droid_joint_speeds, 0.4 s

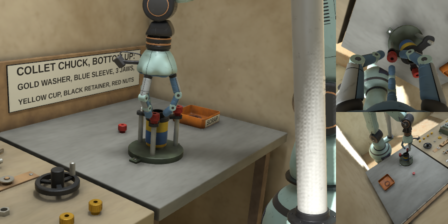R joints -27 -3 120 -6 54 111, 310 158 136, 0 0 -100, 15 -99 0, 39, tips 0 -27 146, 24 13 147, -24 13 146. Torso joints 192. Base. Camera -314 936 434, 57 -77 -29, -79 -61 6

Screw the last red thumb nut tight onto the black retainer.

[0.32, 0.18, -0.43, 0.08, 0.23, -1.55, 0.72, 0.000, 0.000, 0.000, 0.000, 0.000, 0.000, 0.000, 0.000, 0.000, 0.000, 0.000, 0.000, 0.000]
